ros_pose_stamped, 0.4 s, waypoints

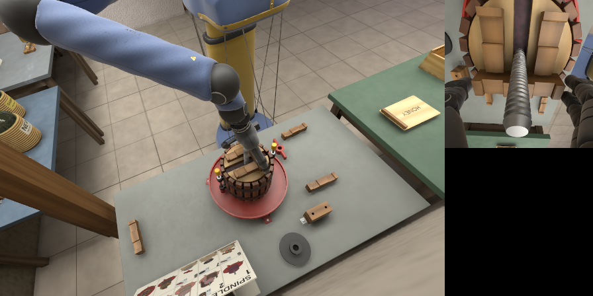R 644 -343 978, 2 26 -97, -100 9 0, 148, tips 0 -86 177, 15 85 178, -15 84 178. Base. Camera 993 -583 1631, -54 18 -82, 47 87 -11
pose: {position: {x: 0.6442, y: -0.3433, z: 0.9779}, orientation: {x: -0.668, y: 0.732, z: 0.088, w: 0.096}}
gripper: {position: 0.1476}
thumb: {thumb_x: 0.0000, thumb_y: -0.0860, thumb_z: 0.1768}
index: {index_x: 0.0152, index_y: 0.0845, index_z: 0.1779}
middle: {middle_x: -0.0152, middle_y: 0.0838, middle_z: 0.1785}
base: {forward: 0.0000, left: 0.0000, turn_left: 0.000}

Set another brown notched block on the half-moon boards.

pose: {position: {x: 0.6384, y: -0.3101, z: 1.0123}, orientation: {x: -0.631, y: 0.766, z: 0.061, w: 0.105}}
gripper: {position: 0.1507}
thumb: {thumb_x: 0.0000, thumb_y: -0.0878, thumb_z: 0.1768}
index: {index_x: 0.0152, index_y: 0.0860, index_z: 0.1779}
middle: {middle_x: -0.0152, middle_y: 0.0856, middle_z: 0.1785}
base: {forward: 0.0000, left: 0.0001, turn_left: 0.001}
